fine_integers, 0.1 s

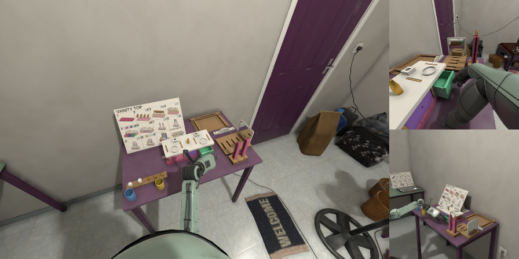R 570 -283 54, 62 -4 -79, -5 -100 0, 93, tips 19 0 149, 31 112 150, 8 112 150, -14 48 80. Base. Head -23 43. Camera 106 -33 805, 67 -29 -69, -40 -92 0
56974,-28329,5393,29483,-782,10204,9305,1904,8,14866,3075,11203,15013,841,11244,14993,-1353,4834,7951,0,0,0,-4090,7592

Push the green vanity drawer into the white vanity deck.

58787,-27706,5264,29519,-762,10211,9307,1912,18,14869,3074,11184,15015,837,11277,14995,-1356,4849,7875,-5,0,-1,-4090,7608
